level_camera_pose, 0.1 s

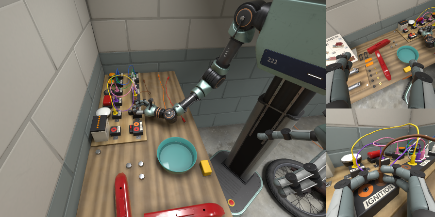R -156 649 734, -90 7 44, 44 1 90, 3, tips 0 -11 129, 12 8 129, -12 11 131. L 242 308 189, -79 61 8, 26 22 94, 126, tips 0 75 145, 12 -74 147, -12 -74 147. Base. Camera 710, 2 67 74, 100 -2 0
R461662434410507544544501590003t500500500i500500500m500500500 L560577297421561508526522594126t500500500i500500500m500500500 B500500500

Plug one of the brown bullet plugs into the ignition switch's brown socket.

R462665434411509544544501590000t500520485i500484489m500481488
